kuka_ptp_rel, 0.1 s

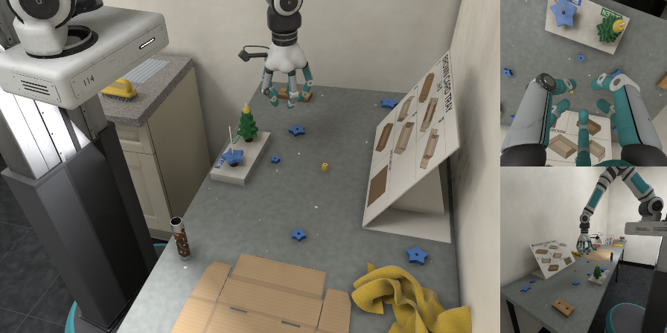R joints -41 38 113 0 29 -20, 419 317 1003, 0 0 -100, 48 88 0, 48, tips 0 -32 146, 31 -10 146, 19 26 146, -19 26 146, -31 -10 146. Torso joints 867. Base. Camera 818 -552 1568, -40 66 -64, 88 46 -7

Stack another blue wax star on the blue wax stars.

PTP_REL {A1 -0.02, A2 0.10, A3 -0.13, A4 -0.02, A5 0.06, A6 0.04}
SET_base({forward 5.7, left 2.0, turn_left 0.38})
